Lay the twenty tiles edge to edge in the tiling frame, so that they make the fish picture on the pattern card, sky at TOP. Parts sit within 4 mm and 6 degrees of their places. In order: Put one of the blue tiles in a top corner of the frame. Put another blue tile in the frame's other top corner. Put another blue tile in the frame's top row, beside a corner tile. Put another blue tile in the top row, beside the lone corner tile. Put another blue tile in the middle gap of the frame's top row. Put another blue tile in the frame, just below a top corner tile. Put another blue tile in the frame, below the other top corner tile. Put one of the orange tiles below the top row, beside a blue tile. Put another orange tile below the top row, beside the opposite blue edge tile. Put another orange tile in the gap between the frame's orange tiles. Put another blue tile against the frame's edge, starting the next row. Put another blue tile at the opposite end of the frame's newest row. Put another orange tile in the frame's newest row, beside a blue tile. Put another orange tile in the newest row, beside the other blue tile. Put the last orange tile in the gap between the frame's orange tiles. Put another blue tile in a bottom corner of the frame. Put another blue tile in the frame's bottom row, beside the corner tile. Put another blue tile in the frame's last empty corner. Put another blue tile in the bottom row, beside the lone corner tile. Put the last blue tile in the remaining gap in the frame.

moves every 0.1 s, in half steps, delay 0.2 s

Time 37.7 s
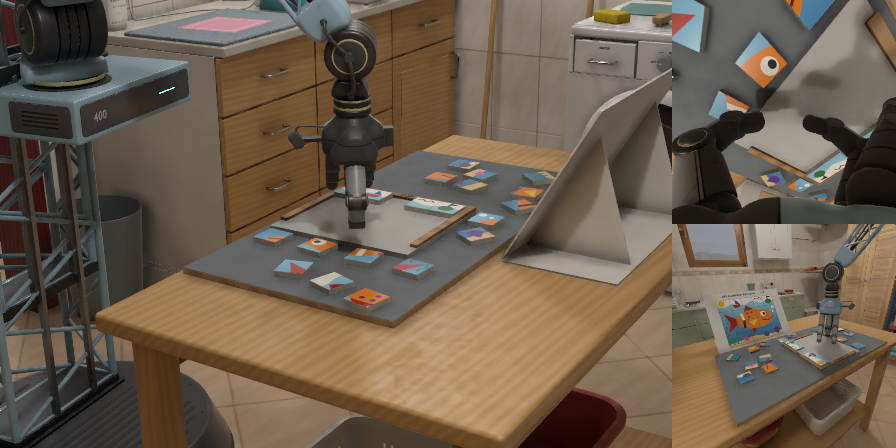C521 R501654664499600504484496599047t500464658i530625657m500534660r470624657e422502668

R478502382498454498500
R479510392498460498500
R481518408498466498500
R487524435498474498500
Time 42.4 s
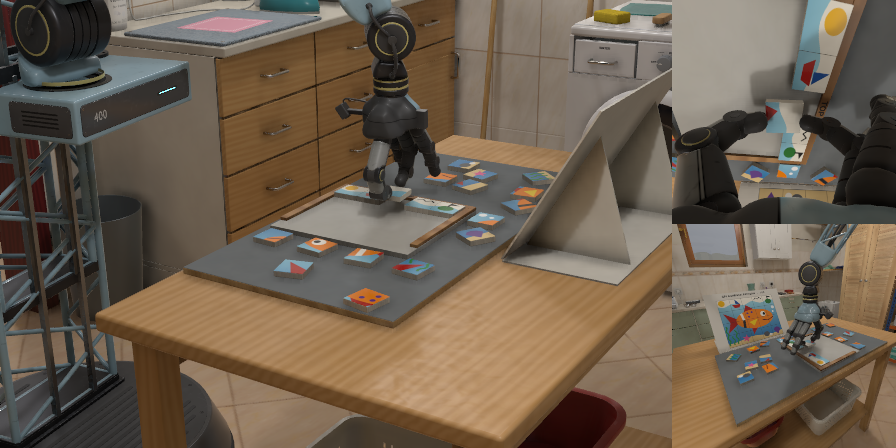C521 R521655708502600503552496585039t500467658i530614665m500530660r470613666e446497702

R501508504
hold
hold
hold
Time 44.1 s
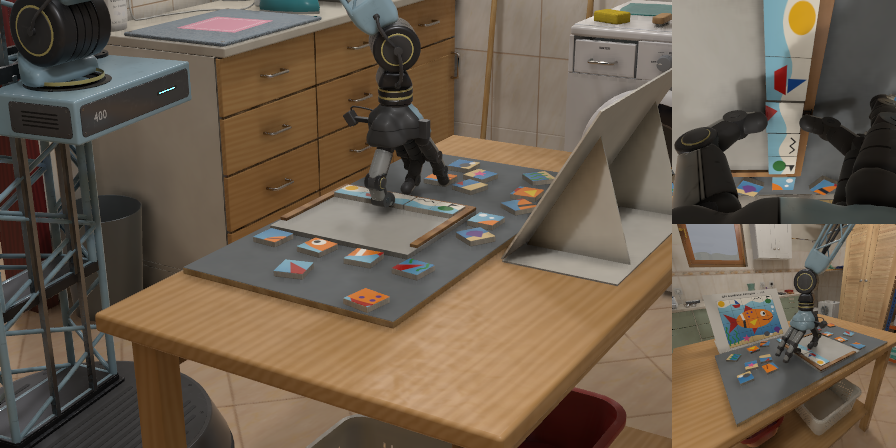C521 R522661711502600504555496583039t500467658i530614665m500530660r470613666e451500703

hold
Rt500501500m500498500
R500498500t500500499m500500501
Rt500499500m500501500
hold
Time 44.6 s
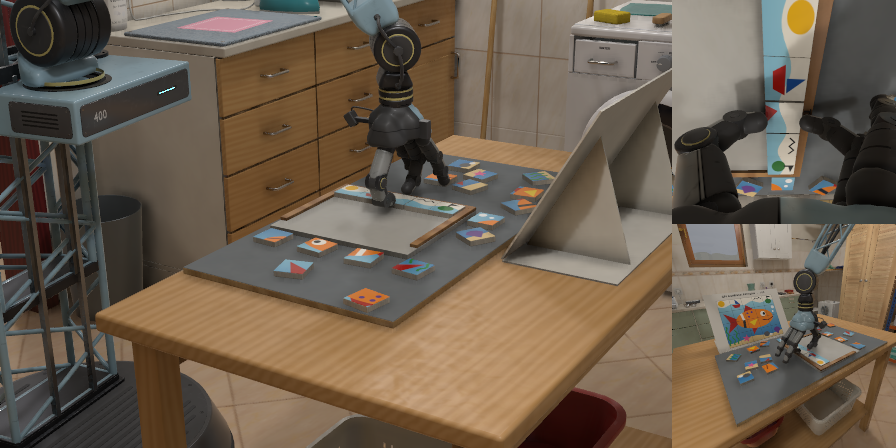C521 R522660711502600504555496584039t500467658i530614665m500530661r470613666e451500703

Rt500498500m500502499
Rt500496500i500505497m500504499r500505496
Rt500497500i500507494r500508494
Ri500508494r500509493
Ri500506495m500501500r500507495
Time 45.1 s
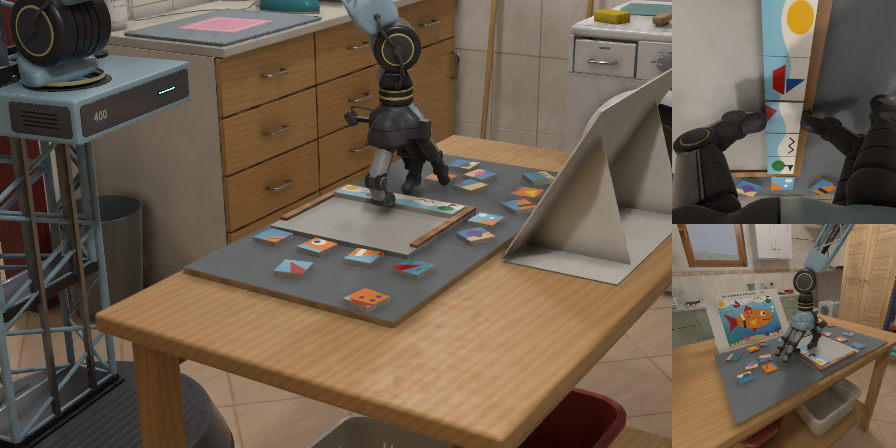C521 R522660711502600504555496584046t500464658i530618663m500533660r470617663e451500703

hold
R500498500i500501499r500502498
R500494500i500501499
R500486500
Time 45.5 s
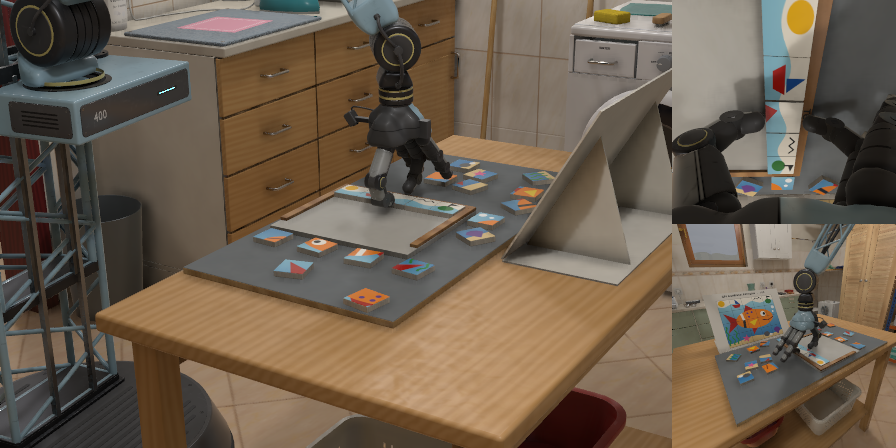C521 R522660711502600504555496584047t500464658i530623658m500534660r470624658e451500703

R500478500i500502498
R495476495502500500500
R488478484
R477486461500498500500i500503497
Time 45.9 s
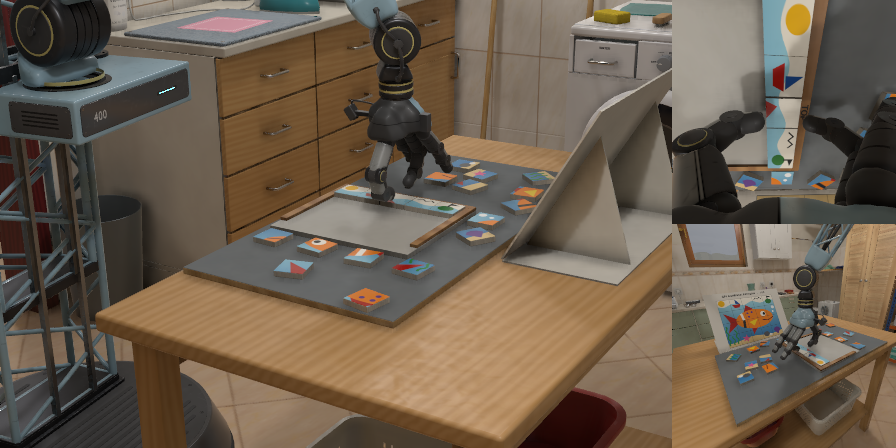C521 R522656710502600504555495584047t500464658i530623659m500534660r470624657e448497703

R463492438500494500500
R448498416502492500500
R438500399502490500500
R433500392502490500500
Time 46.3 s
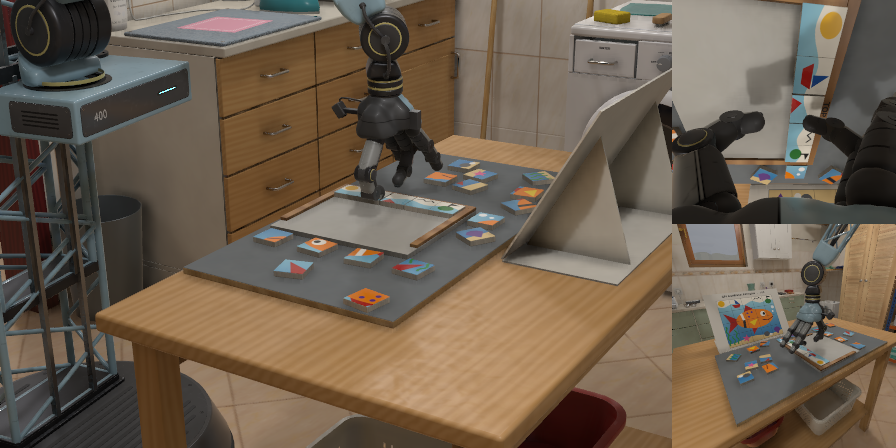C521 R514654698502600504551495586047t500464658i530623659m500534660r470624657e441495696

R433502390502490500500
R432502388500490500500
R433500390500488500500
R433500392500488500500
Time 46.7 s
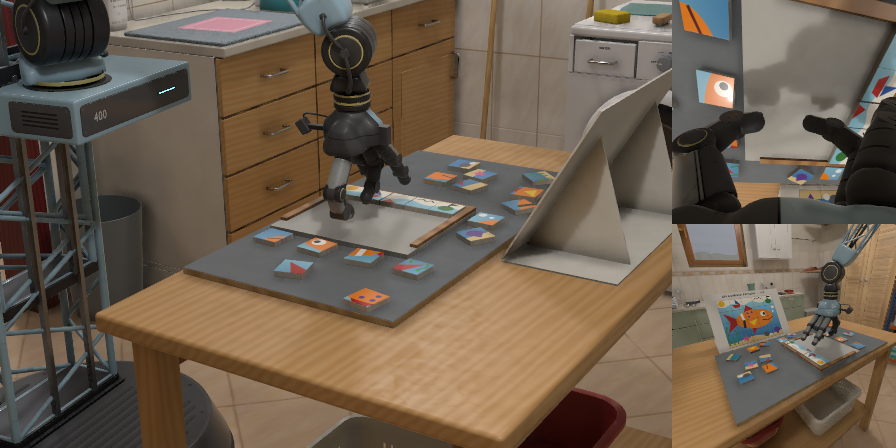C521 R498654671503600505543494590047t500464658i530623659m500534660r470624657e428495682

R433500390502490500500
R437506395502492500500
R445514409500492500500
R456522431498492500500e466522456
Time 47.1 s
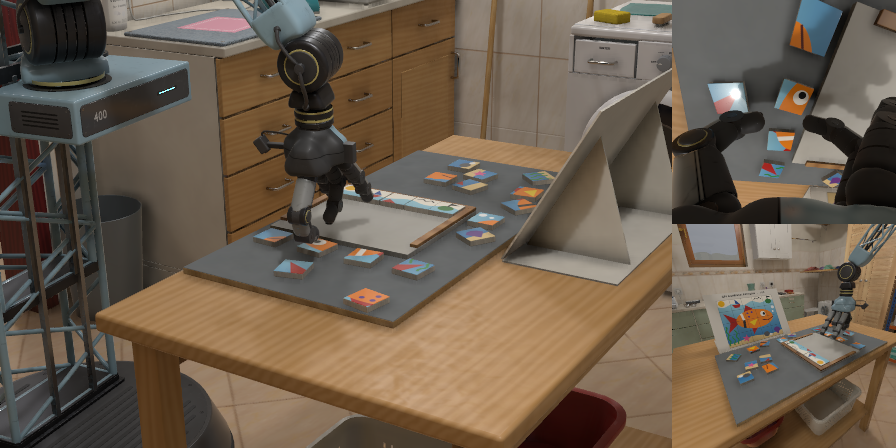C521 R485655651503600507537493593047t500464658i530623659m500534660r470624657e414497669

R471526453e481522464
R484522474500498500500e495516480
R495516491
hold
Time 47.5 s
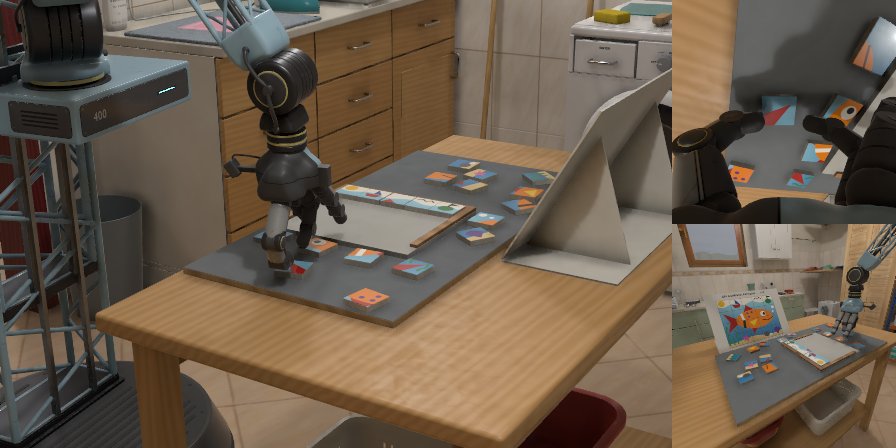C521 R479660640502600507533492594047t500464658i530623659m500534660r470624657e409501661

hold
R500500502
hold
hold
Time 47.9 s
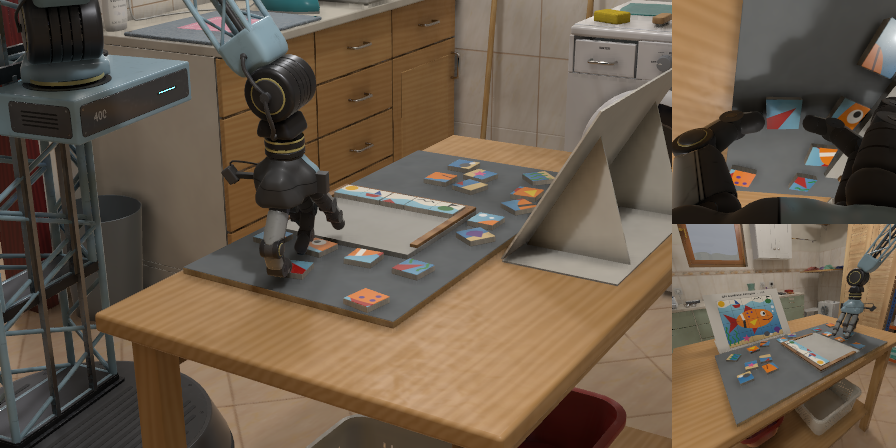C521 R478661639502600507533493594047t500464658i530623659m500534660r470624657e410502661

hold
R500510502
R500518502
R500514500
R500504500
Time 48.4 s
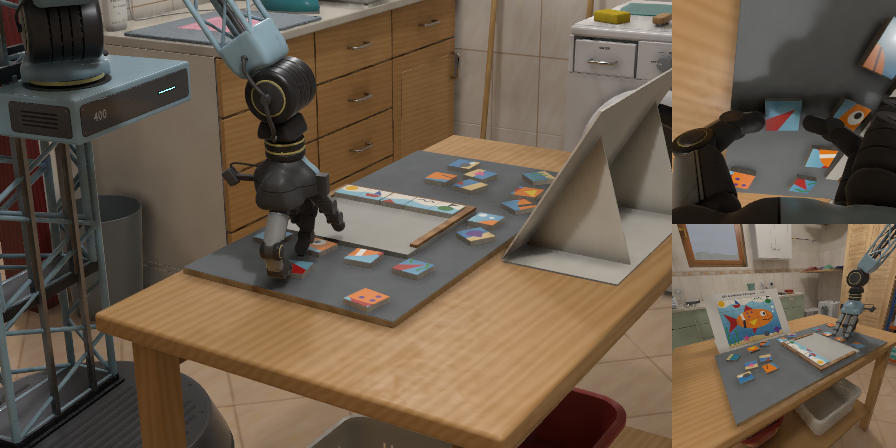C521 R478663640502600507533493594047t500464658i530623659m500534660r470624657e411503661

hold
hold
Rt500501500i500502498m500498500
Rt500504500m500495500
hold
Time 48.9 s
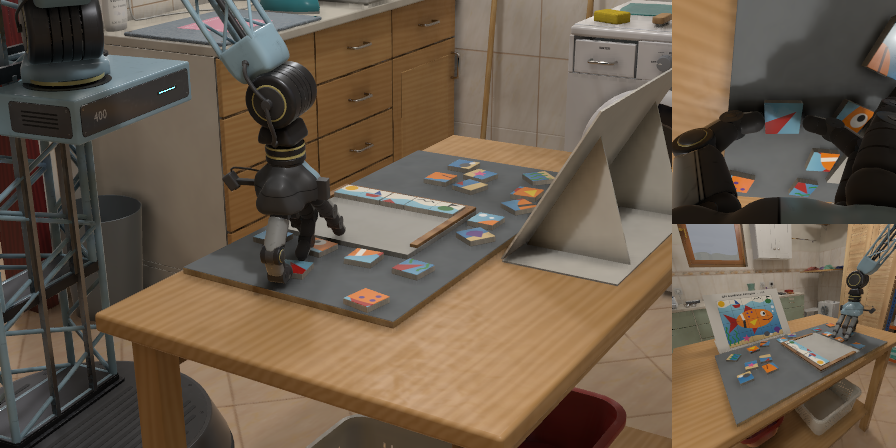C521 R478663640502600507533493594047t500464658i530622659m500534660r470624657e411503660

Rm500495500
Rm500499500r500499501
Rt500502499i500500499m500499499r500496504
R500500500t500503499i500499501m500498499r500495505
R500494500i500499501r500493506
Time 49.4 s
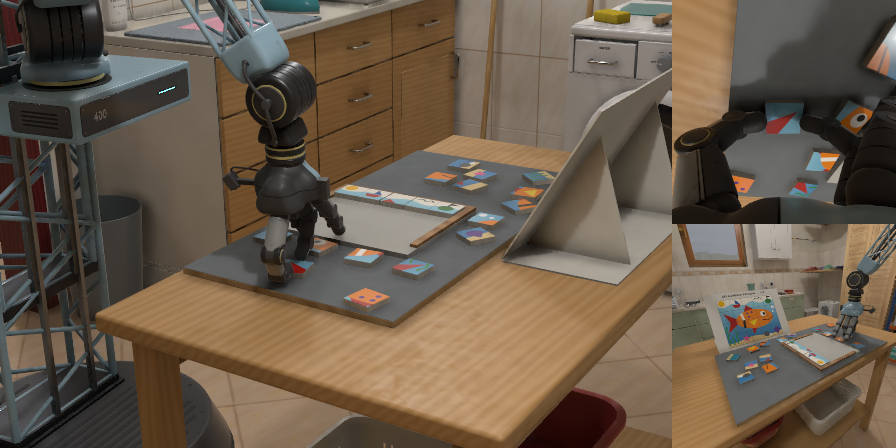C521 R478663640502600507533493594040t500467658i530620661m500530660r470623659e411503660

R500488500r500496503
R500480500t500502500i500499500r500499501
R500474502r500498501
R504466512r500497502
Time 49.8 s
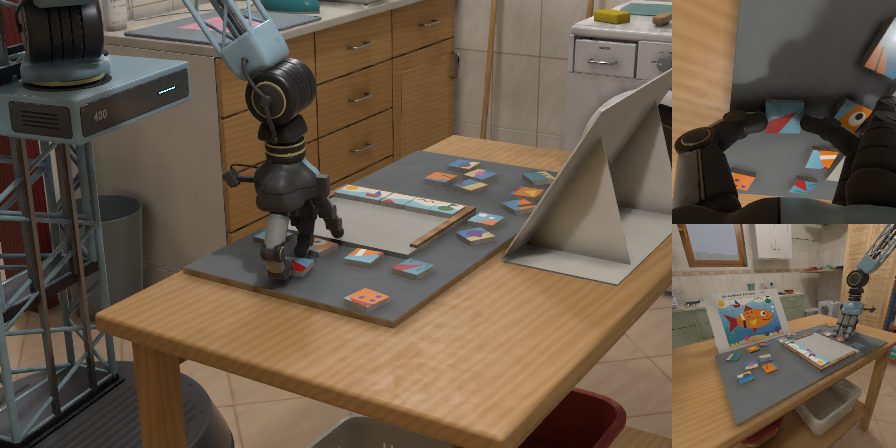C521 R478661640502600507533493594040t500467658i530619662m500530660r470618663e410502661

R506466527500502500500i500496503m500497499r500498501
R511476553500506500500r500498502
R518488574500508500500
R523498596500508500500
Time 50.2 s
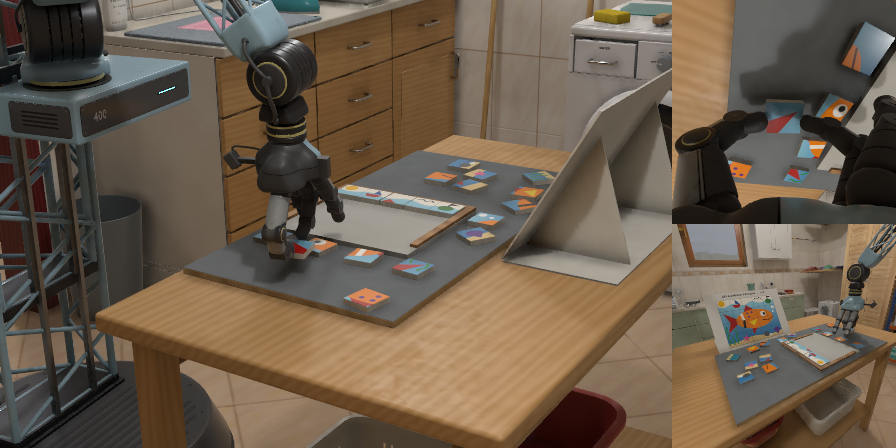C521 R480655646503600507535493593039t500468658i530615665m500530660r470616664e409497667

R525500608502510500500r500502499
R526498614502510500500r500504497
R525498612502510500500
R526500614502510500500
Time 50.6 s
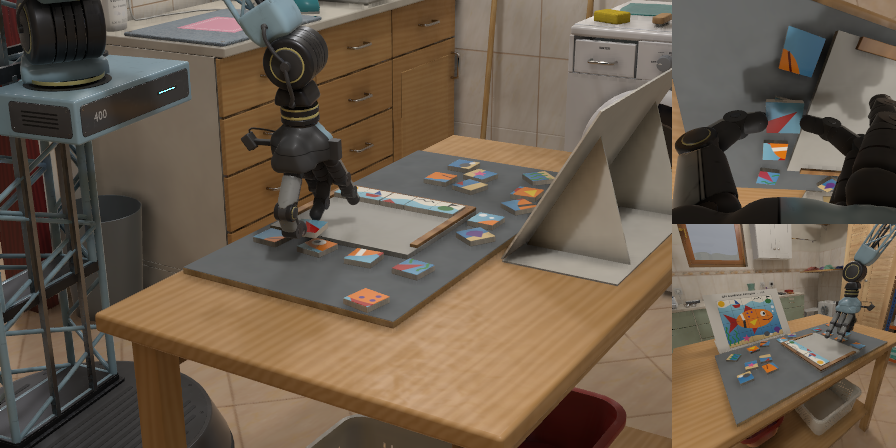C521 R485654668503600507542492591039t500468658i530614666m500530660r470616665e417492677

R526500614502510500500
R526498614502510500500
R523498610502510500500
R522498600500510500500
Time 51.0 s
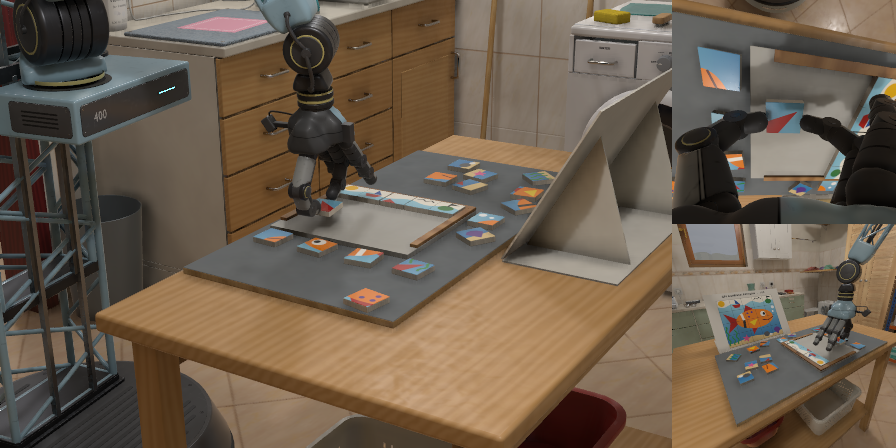C521 R491654693504600507549492587039t500468658i530614666m500530660r470618663e426488690

R520500586500508500500
R514508561502506500500
R507512537
R502510516
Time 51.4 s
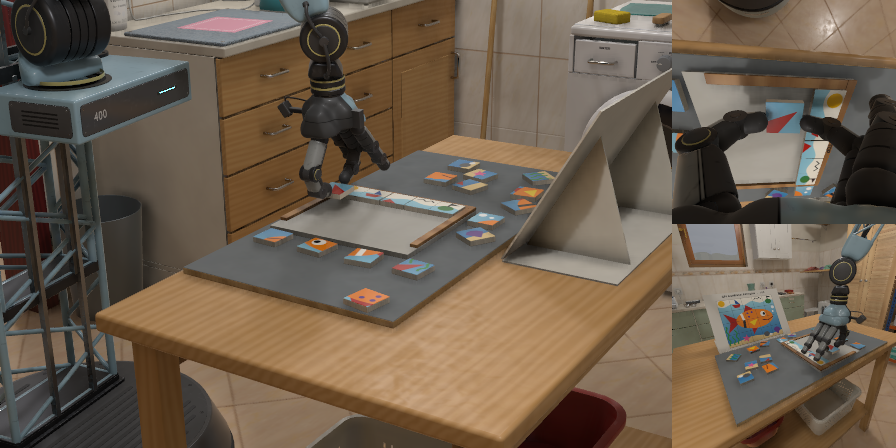C521 R495655711505600507554492584039t500468658i530614666m500530660r470618663e433487701

R501508506
hold
hold
hold
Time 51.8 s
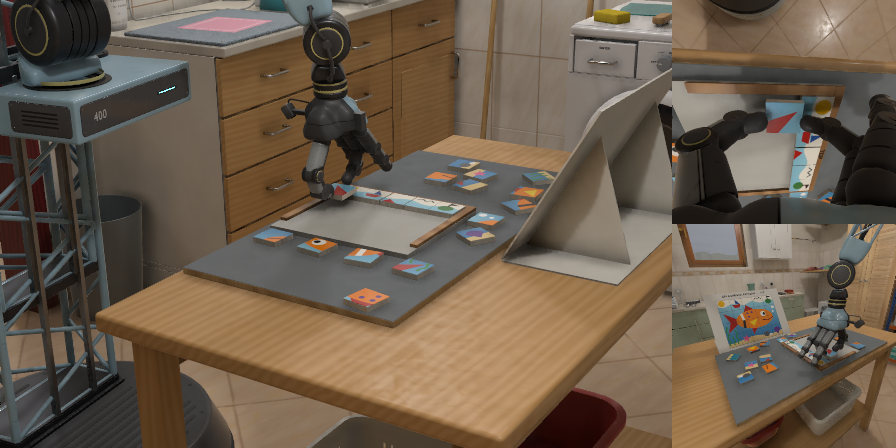C521 R495657713505600508554491584039t500468658i530614666m500530660r470618663e435488702

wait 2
R500500498498502498500
R498502498
R498506498
R498512498
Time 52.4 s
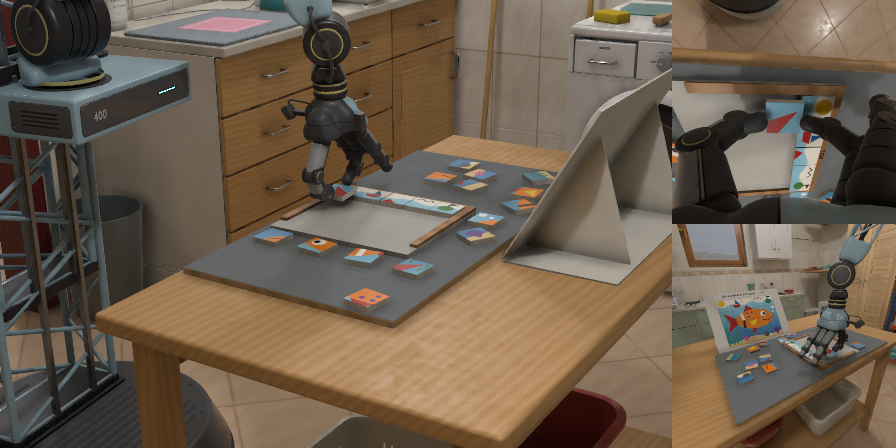C521 R495657713506600507555491583039t500468658i530614666m500530660r470618663e435488703

R498514500
R499510504
R499506506
R499504506
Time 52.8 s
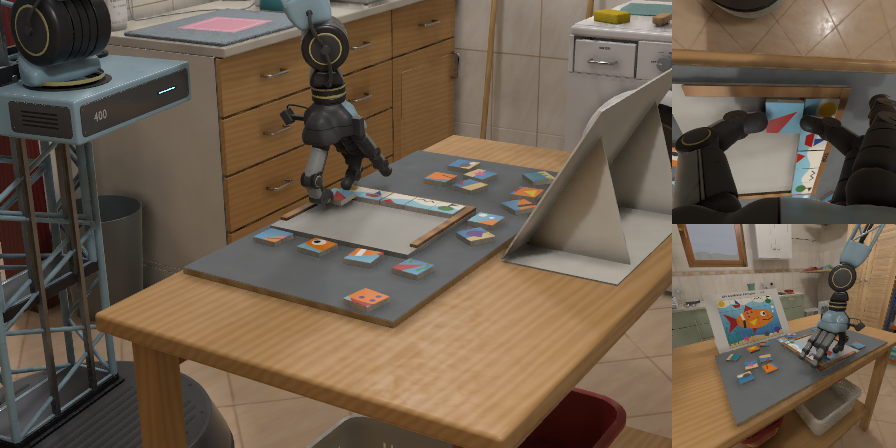C521 R495660713506600507555491583039t500468658i530614666m500530660r470618663e437489703

hold
hold
hold
Rt500501500m500499500
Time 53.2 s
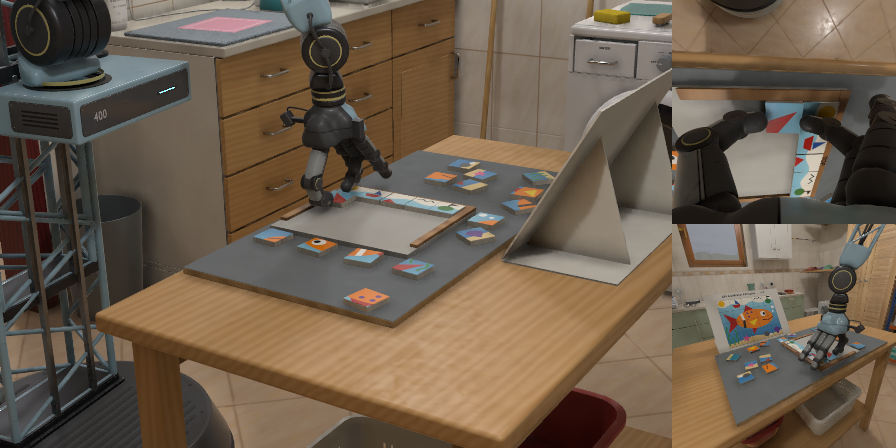C521 R495660714506600507555491583039t500467658i530614666m500530660r470618663e438489703

R500498500t500501500m500501500
R500494500t500499500
R500490500
R500482500t500498500i500501500m500502500
R502476500t500496500i500504497m500503500r500503498
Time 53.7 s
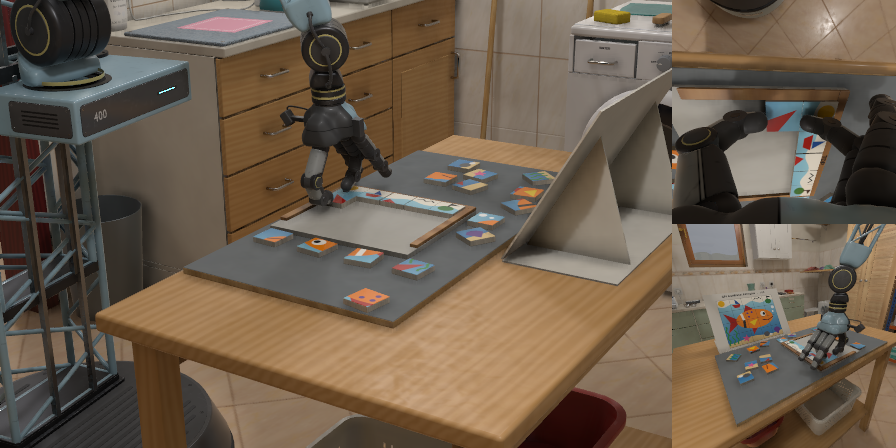C521 R495659714506600507555491583040t500467658i530614666m500531660r470618663e437488703

R512476496t500497500i500507494m500503500r500504496
R527482490i500505496r500505496
R555490476498500502500r500505496
R580496467
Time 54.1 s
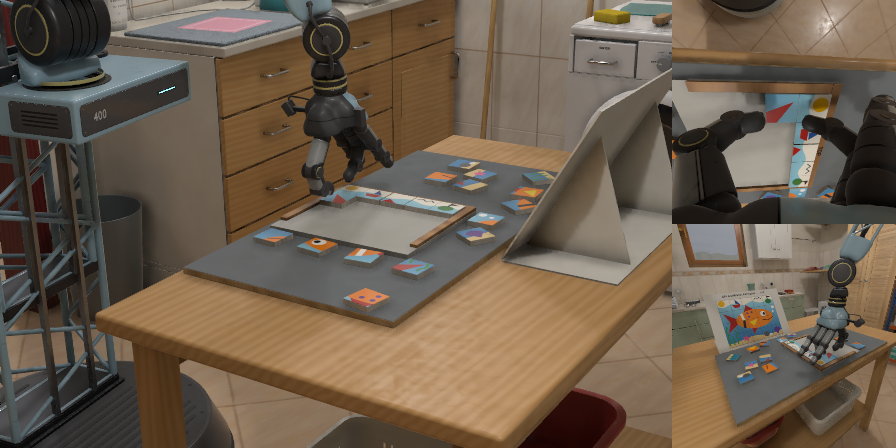C521 R499654712505600506555492583046t500464658i530617664m500534660r470619662e434487703

R602502462i500505496r500504496
R613502456498502500500i500504496
R617500454496502501500i500504496
R619500454496500501500i500504496
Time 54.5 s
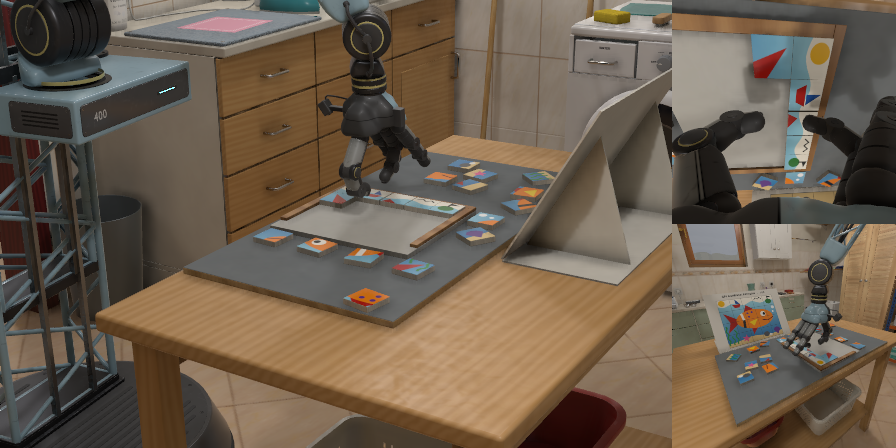C521 R521654704504600505556493583047t500464658i530621660m500534660r470624657e443495699

R619500454498500500500
R617502454498500500500
R606510459496500501500
R590520468
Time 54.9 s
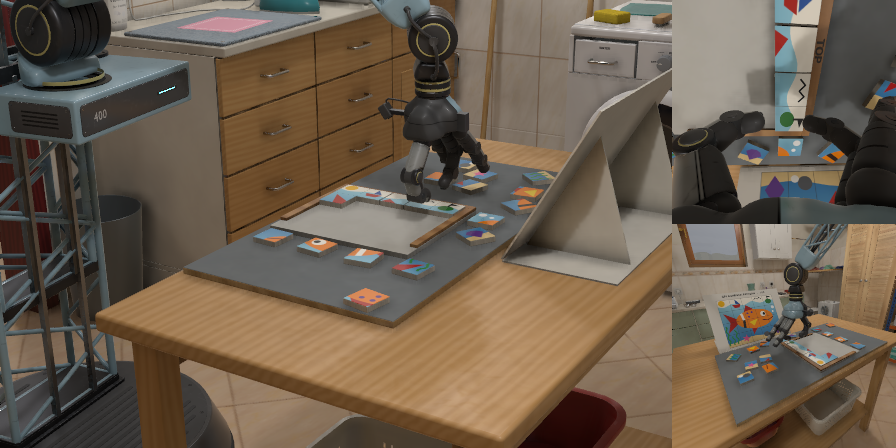C521 R543654695502600504556495583047t500464658i530621660m500534660r470624657e455509695

R565526475
R538526485
R517518494
R506510499
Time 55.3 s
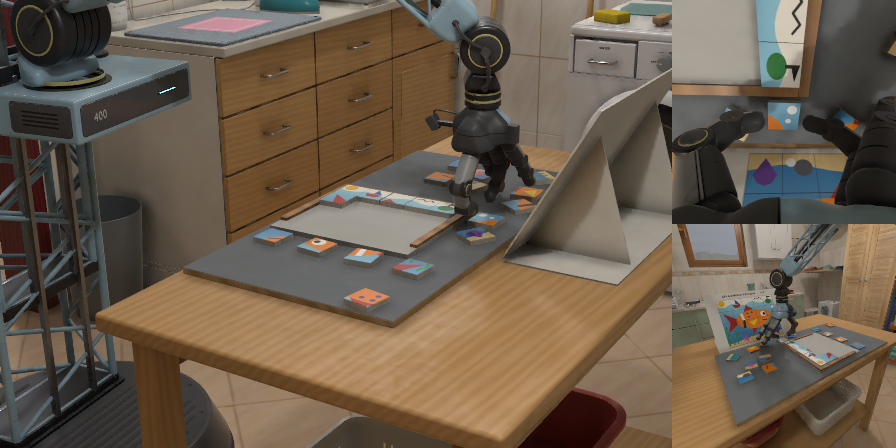C521 R558659689501600503556496583047t500464658i530621660m500534660r470624657e464521693

hold
hold
hold
R498510500
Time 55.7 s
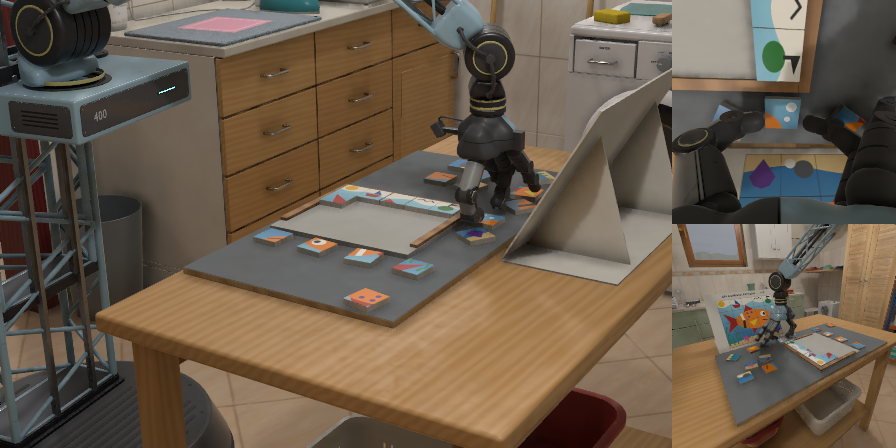C521 R559660689502600503556496583047t500464658i530621660m500534660r470624657e465522693

R500518498
R500514498
R500504500
hold
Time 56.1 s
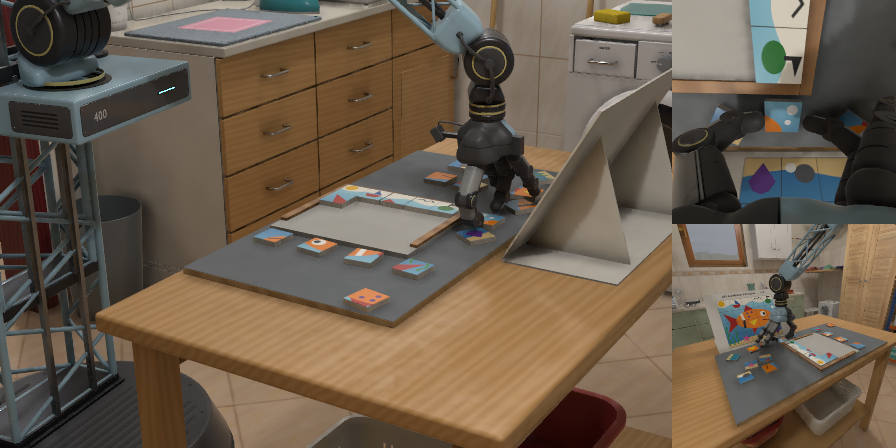C521 R559663689502600503556496583047t500464658i530621660m500534660r470624657e466524693

hold
Rt500501500i500504497m500498500
Rt500504500m500495500
hold
Rm500495500
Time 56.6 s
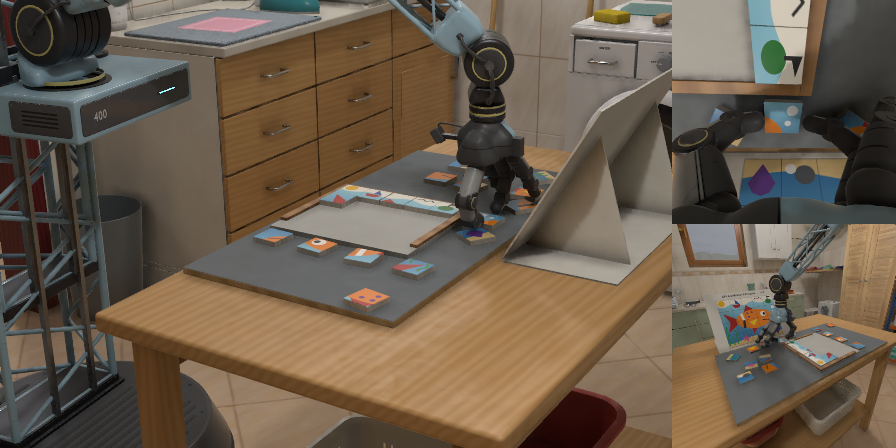C521 R559663689502600503556496583046t500464658i530623659m500533660r470624657e466523693

Rt500502499m500499499
Rt500502499i500496503m500499499r500496504
Rt500503499i500494505m500498499r500494505
R500494500i500493506r500493506
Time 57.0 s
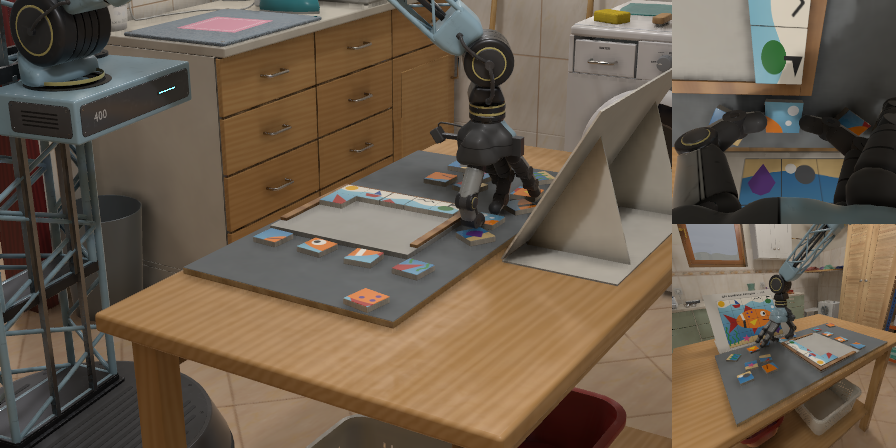C521 R559663689502600503556496583040t500467658i530624658m500530660r470624657e466523693

R500488500i500494505
R500478500i500495504r500495504
R498474498500502500500
R494468499500512500500
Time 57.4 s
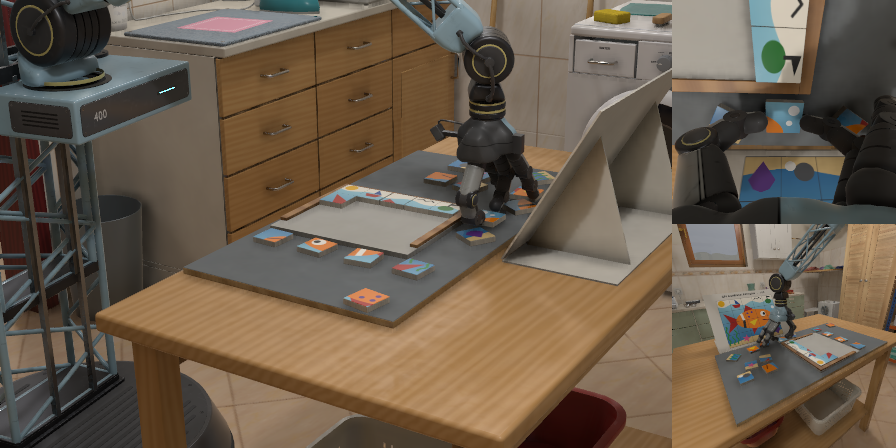C521 R559660689502600503556496583039t500467658i530616664m500530660r470617663e465522693

R488466500500526502500
R476476499500546502500
R464492499500568500500
R455498496500584500500
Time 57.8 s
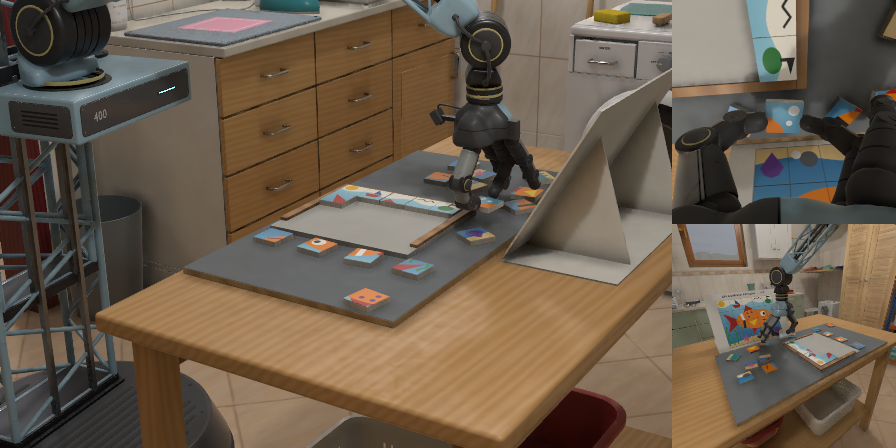C521 R555654688503600502576496565039t500467658i530615665m500530660r470614665e462516696

R451498497500592500500
R449500497498596500500
R447498497498598500500
R451498499500590500500
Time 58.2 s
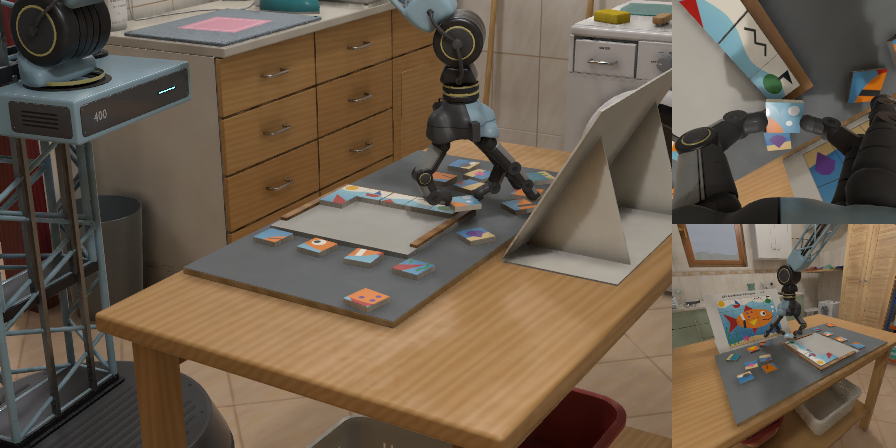C521 R544654688504600500600496501039t500467658i530615665m500530660r470614665e460508706

R457498496500580500500
R469506496498560500500
R480512501498538500500
R490514501500518502500
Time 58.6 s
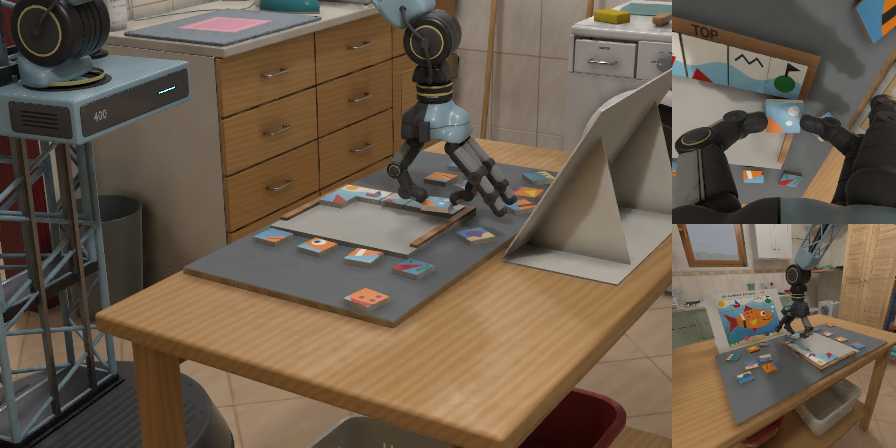C521 R537655687504600498588495452039t500467658i530615665m500530660r470614665e458502715

R496510499
hold
hold
hold
